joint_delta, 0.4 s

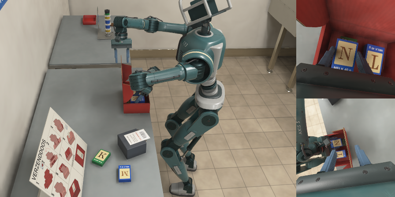R joints 95 -10 -66 57 94 -99 -35, 455 153 1116, -10 29 -95, 96 27 -2, 50. L joints 90 35 -121 134 41 -86 125, 369 151 863, 49 15 -86, 27 -96 -1, 57. Torso joints 394. Base. Camera 88 1573 1985, 12 -78 -61, -98 -18 4

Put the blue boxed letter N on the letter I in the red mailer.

L468494485472464514503511 B500500500
